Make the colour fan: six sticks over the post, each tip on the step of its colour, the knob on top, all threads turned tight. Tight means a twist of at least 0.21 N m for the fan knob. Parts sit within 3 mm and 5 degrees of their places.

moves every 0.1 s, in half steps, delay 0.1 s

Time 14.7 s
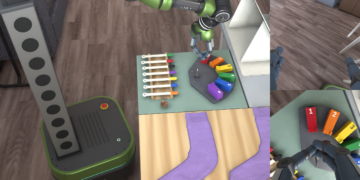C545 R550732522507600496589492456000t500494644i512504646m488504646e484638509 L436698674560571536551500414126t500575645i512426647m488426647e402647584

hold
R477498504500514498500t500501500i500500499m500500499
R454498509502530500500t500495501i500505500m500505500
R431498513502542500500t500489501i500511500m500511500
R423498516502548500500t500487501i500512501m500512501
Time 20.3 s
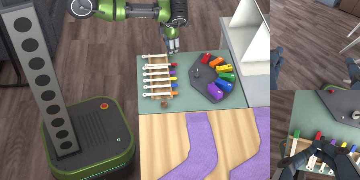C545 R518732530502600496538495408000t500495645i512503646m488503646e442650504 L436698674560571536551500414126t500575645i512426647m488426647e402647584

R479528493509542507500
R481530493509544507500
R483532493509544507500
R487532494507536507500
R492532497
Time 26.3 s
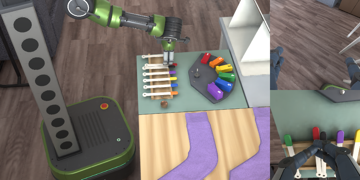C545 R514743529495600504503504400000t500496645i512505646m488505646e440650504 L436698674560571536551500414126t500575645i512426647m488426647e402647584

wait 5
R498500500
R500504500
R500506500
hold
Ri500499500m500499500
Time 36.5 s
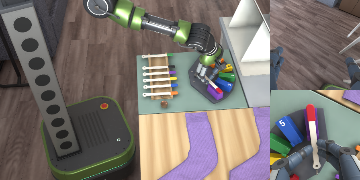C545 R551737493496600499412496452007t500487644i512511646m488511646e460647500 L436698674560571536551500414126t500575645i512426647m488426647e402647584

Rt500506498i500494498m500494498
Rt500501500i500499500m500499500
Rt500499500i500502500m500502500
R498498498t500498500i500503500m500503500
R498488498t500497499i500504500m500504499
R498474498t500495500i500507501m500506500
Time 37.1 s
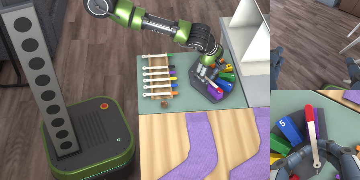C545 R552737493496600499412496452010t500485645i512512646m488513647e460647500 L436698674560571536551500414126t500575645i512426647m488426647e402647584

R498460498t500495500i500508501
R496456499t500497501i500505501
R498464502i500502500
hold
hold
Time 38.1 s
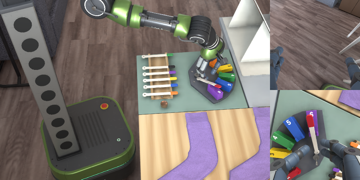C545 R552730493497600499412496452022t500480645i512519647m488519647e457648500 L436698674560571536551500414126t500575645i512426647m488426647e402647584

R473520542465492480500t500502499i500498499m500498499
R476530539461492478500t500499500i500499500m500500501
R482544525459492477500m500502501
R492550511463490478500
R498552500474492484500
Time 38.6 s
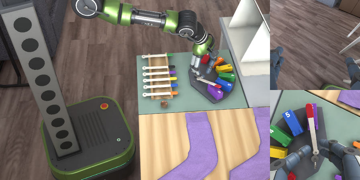C545 R548734498508597477414495449018t500482645i512517646m488517647e447649504 L436698674560571536552500414126t500575645i512426647m488426647e402647584

R503544494
R501528494
R501514496
R498504498498500500500
hold
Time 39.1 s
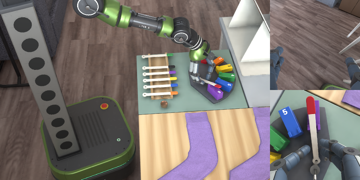C545 R549742498516593467416495447019t500481645i512517646m488518647e448649504 L436698674560571536551500414126t500575645i512426647m488426647e402647584

hold
hold
R498500500
Rt500504500i500496500m500494499
hold
Rt500504500i500496500
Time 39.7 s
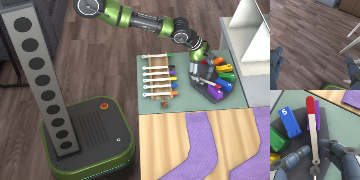C545 R549742498516593466416495447018t500482645i512517646m488517647e449649504 L436698674560571536551500414126t500575645i512426647m488426647e402647584

Rt500504500i500495500m500495500
Rt500504500m500496500
Rt500499500i500495500m500501500
Rt500503499i500498499m500498499
Rt500509496i500494497m500493497
Rt500515493i500490495m500489495
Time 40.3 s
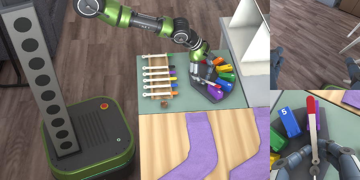C545 R548742498516593466416495447010t500485646i512512647m488512647e448649504 L436698674560571536551500414126t500575645i512426647m488426647e402647584

Ri500489495m500489495
R498498500
Rm500489496
Rt500512495
hold
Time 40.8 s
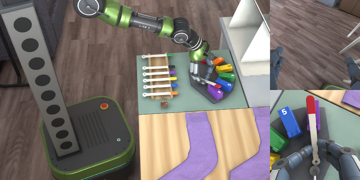C545 R549742498516593466416495447007t500488644i512512646m488511646e449649504 L436698674560571536551500414126t500575645i512426647m488426647e402647584

hold
R498480500506500503500
R498458498511502506500
R501432496521504509500
R503420492526506514500
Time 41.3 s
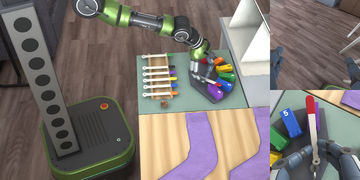C545 R548739498514594469415495447007t500488644i512512646m488512646e448649504 L436698674560571536551500414126t500575645i512426647m488426647e402647584

R511432483532508517500
R516460472533508519500
R517502472534506517500
R511536480530506517500
R504548490522504512500
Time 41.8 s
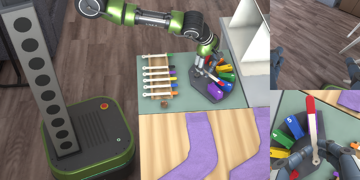C545 R551731494502599490413496450007t500488644i512512646m488512646e452649502 L436698674560571536551500414126t500575645i512426647m488426647e402647584

R501544496515504508500
R496528499
R496514499
hold
hold
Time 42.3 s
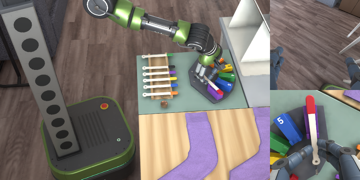C545 R551738494496600499413496452007t500488644i512512646m488512646e459648500 L436698674560571536551500414126t500575645i512426647m488426647e402647584

hold
Rt500509497i500491497m500491497
R500500500t500503499i500497499m500497499
Rt500499500i500501500m500501500
R498496500t500498500i500502500m500502500
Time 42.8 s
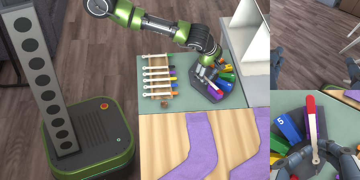C545 R551738494496600498412496452008t500487645i512512646m488512647e459648500 L436698674560571536551500414126t500575645i512426647m488426647e402647584

R498484500t500497500i500503500m500504500
R498470500t500496500i500504500m500504500
R498458500
R498456502i500504500m500504500
R498466502t500498500
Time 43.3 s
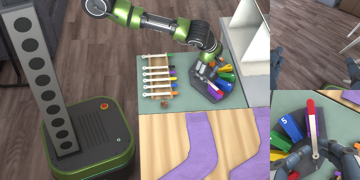C545 R551733494497600498412496452017t500482645i512516647m488516647e458648500 L436698674560571536551500414126t500575645i512426647m488426647e402647584

hold
Rt500498501
hold
hold
hold
R498498500500458500500
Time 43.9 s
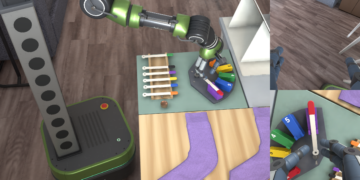C545 R551730494496600498412496452022t500480646i512519647m488519647e456648501 L436698674560571536551500414126t500575645i512426647m488426647e402647584

R498498500500416500500
R498498500500382498500
R500498500502370498500
R500498500502366498500
R500496500502364500500
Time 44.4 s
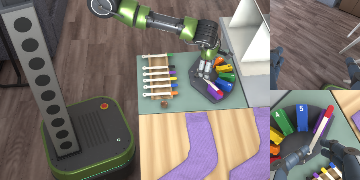C545 R551731494498600496457496410022t500480646i512519647m488519647e463647499 L436698674560571536551500414126t500575645i512426647m488426647e402647584

R498496500502364500500
R498496502502364500500
R498496502502364500500
R498496502502364502500
R498498502500364502500
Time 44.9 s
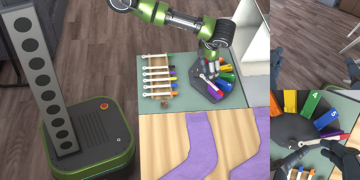C545 R551730494503600496548496412022t500480646i512519647m488519647e478641496 L436698674560571536551500414126t500575645i512426647m488426647e402647584

R498498502500370500500
R492498501498396488500
R488496496500428476500
R481498495501452466500
R481498493502462460500
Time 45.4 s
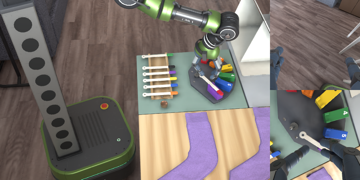C545 R550731493512599500594489468022t500480646i512519647m488519647e483639498 L437698674560571536551500414126t500575645i512426647m488426647e402647584

R479500493501466458500
R481502493501468458500
R483502493503468458500
R483504491503468458500
R483504491503468458500
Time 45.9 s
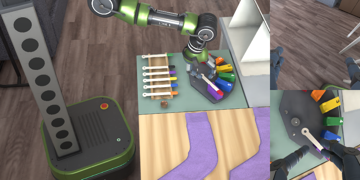C545 R548731492538592508592462490022t500480646i512519647m488519647e463647500 L436698674560571536551500414126t500575645i512426647m488426647e402647584

R483506491503470458500
R485508492503470458500
R487512494503470458500
R491514494501468458500
R494514497501468458500
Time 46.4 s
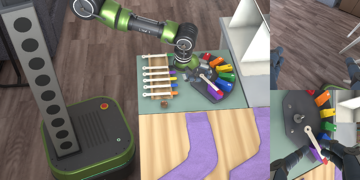C545 R546732491560577520578438508022t500480646i512519647m488519647e448649502 L436698674560571536551500414126t500575645i512426647m488426647e402647584

R496514497503468458500
R498516500503470458500
R502516500503470458500
R506516503502472462500
R513520506500480472500
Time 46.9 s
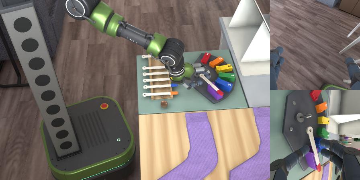C545 R546735491574557536553418521022t500480646i512519647m488519647e443650503 L436698674560571536551500414126t500575645i512426647m488426647e402647584

R520522511
R519516511
hold
R504502503
hold
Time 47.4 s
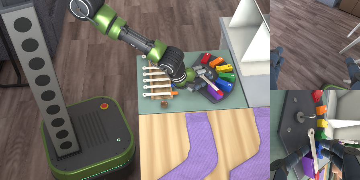C545 R549738493576550542544413524022t500480646i512519647m488519647e446649501 L436698674560571536551500414126t500575645i512426647m488426647e402647584

hold
hold
Rt500506500i500495500m500495500
hold
Rt500506500i500495500m500495500
Rt500506500i500495500m500495500
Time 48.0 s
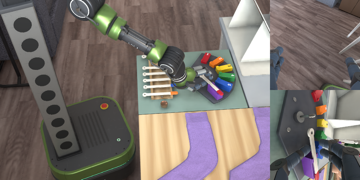C545 R549738493576550541544413524015t500483646i512516647m488516647e447649501 L436698674560571536551500414126t500575645i512426647m488426647e402647584

Rt500506500i500495500m500495500
Rt500506500i500495500m500495500
Rt500506500i500495500m500494500
Rt500505500i500495500m500494500
Rt500502499i500499499m500498499
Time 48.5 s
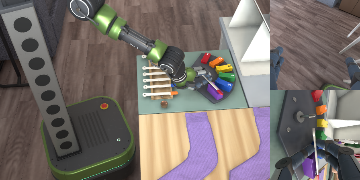C545 R549738493576550541544413524002t500491646i512510647m488510647e447649501 L436698674560571536551500414126t500575645i512426647m488426647e402647584

Rt500506497i500496498m500496498
Rt500510494i500493496m500494496
Rt500512494i500491496m500492496
Rm500491496
Ri500491496
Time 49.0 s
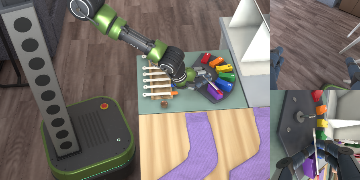C545 R549738493576550541544413524000t500493645i512509647m488509647e447649501 L436698674560571536551500414126t500575645i512426647m488426647e402647584

hold
hold
R491478505498496502500
R484458510491490505500
R468452521484482510500
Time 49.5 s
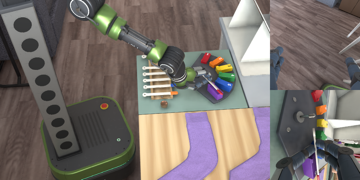C545 R549738493576550542544413524000t500493645i512509646m488509647e446650501 L436698674560571536551500414126t500575645i512426647m488426647e402647584

R456458534475474514500
R445472542471470516500
R442484546469468517500
R438494545469466517500
R440498547469466519500
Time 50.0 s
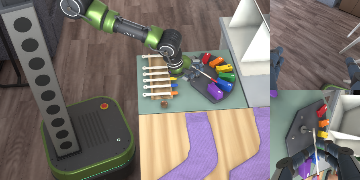C545 R541731500563563544546423545000t500493645i512509646m488509647e437650505 L436698674560571536551500414126t500575645i512426647m488426647e402647584

R438500547467466519500
R438500547467466519500
R438500547467466517500
R438500547469466517500
R440500549469466517500
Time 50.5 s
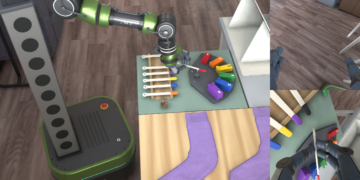C545 R528731509544580540541442571000t500493645i512509646m488509647e429649505 L436698674560571536551500414126t500575645i512426647m488426647e402647584

R440500549469466519500
R440500549469466519500
R440500549469466519500
R440500549469466517500
R438502549469466517500
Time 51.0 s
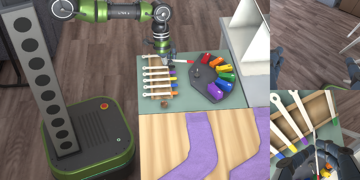C545 R516732519524593529528465589000t500493645i512509646m488509647e426649501 L436698674560571536551500414126t500575645i512426647m488426647e402647584

R438506549469466519500
R440512547469466519500t500509496m500490496
R448526545469466519500
R456540538469468517500
R467550527475476514500
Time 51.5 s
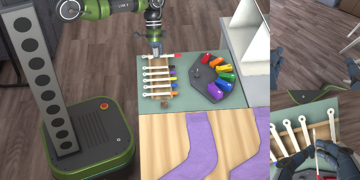C545 R504734528507599511508489599000t500493645i512509646m488509647e430649499 L436698674560571536551500414126t500575645i512426647m488426647e402647584

R479550515
R489536506
R494520501498498502500
hold
hold
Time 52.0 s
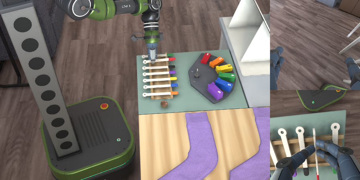C545 R499742531500600500498500600000t500493645i512509646m488509647e436650502 L436698674560571536551500414126t500575645i512426647m488426647e402647584

hold
R500500500t500507497i500493497m500493497
R500502500t500502499i500498499m500498499
Rt500499500i500501500m500501500
R504498499t500498500i500502500m500502500
R531492499t500497500i500503500m500503500
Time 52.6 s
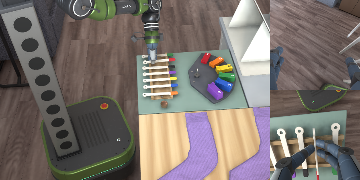C545 R499743532500600500498500600002t500491645i512510647m488510647e437650502 L436698674560571536551500414126t500575645i512426647m488426647e402647584

R555486500t500496500i500504500m500504500
R553488510t500491500i500508500m500508500
R533492521i500506500m500506500
R511498530
R501498533
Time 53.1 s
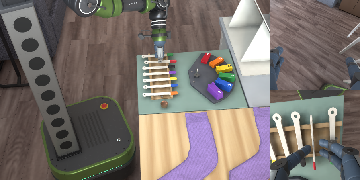C545 R507741534500600500498500600017t500483645i512517647m488517647e442650506 L436698674560571536551500414126t500575645i512426647m488426647e402647584

R497498530
R498498528
R497498520
R498496514
R499486504
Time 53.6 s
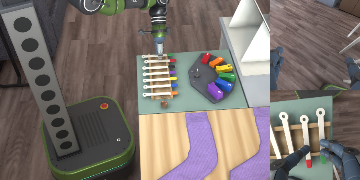C545 R507741539500600500498500600019t500481645i512518647m488518647e445650508 L436698674560571536551500414126t500575645i512426647m488426647e402647584

R498476498
R498468486
R497464477
R499472480
hold
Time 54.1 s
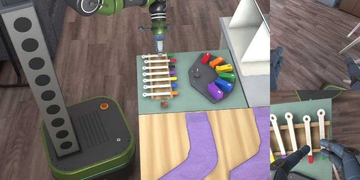C545 R507736538500600500498500600019t500481645i512518647m488518647e443650507 L436698674560571536551500414126t500575645i512426647m488426647e402647584

hold
hold
hold
R521500509
R545500521
R570498533
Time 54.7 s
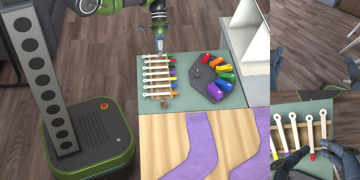C545 R508735537500600500498500600019t500481645i512518647m488518647e442650506 L436698674560571536551500414126t500575645i512426647m488426647e402647584

R579498539500506500500
R562498530500542500500
R536498518502584500500
R513498506500616500500
R502498498500630500500i500499500
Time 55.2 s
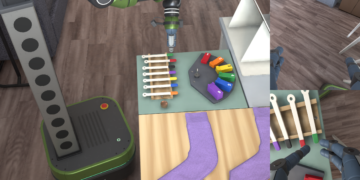C545 R520735543500600500516500599019t500481645i512518647m488518647e456647516 L436698675560571536551500414126t500575645i512426647m488426647e402647584

R498498498500636500500
R499498496500638500500
R498498498500638502500
R498498498500638502500
R498498498500638502500
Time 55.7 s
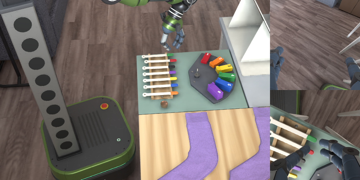C545 R521735543501600500589499546019t500481645i512517647m488518647e464645516 L436698674560571536551500414126t500575645i512426647m488426647e402647584

R496498497500638502500
R496498497502638500500
R494498497502634500500
R489498492502610500500
R482498487500584500500
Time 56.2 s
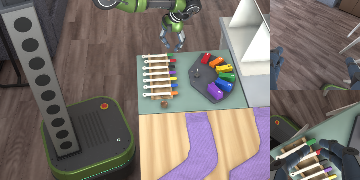C545 R521735543501600500589499455019t500481645i512517647m488518647e460647511 L436698674560571536551500414126t500575645i512426647m488426647e402647584

R476498484500562500500
R475498482498552500500
R473498482498548500500
R473498480498546498500
R473500480500546498500
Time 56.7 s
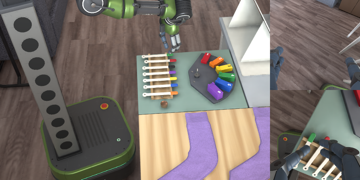C545 R517735540500600499557499418019t500481645i512517647m488518647e448649506 L436698674560571536551500414126t500575645i512426647m488426647e402647584

R473500480498546498500
R473500482498546500500
R473500482498546500500
R475502482498546498500
R476504482498546498500
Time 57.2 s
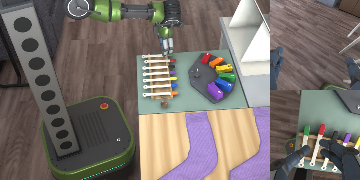C545 R512735537500600498528498404019t500481645i512517647m488518647e437650504 L436698674560571536551500414126t500575645i512426647m488426647e402647584

R480510485498542498500
R485516490500536500500
R493514495500524500500
hold
hold
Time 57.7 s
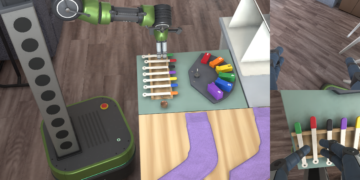C545 R508737534500600497501497400019t500481645i512517647m488518647e430649502 L436698674560571536551500414126t500575645i512426647m488426647e402647584

hold
hold
R498516500
R498532500
R498544500
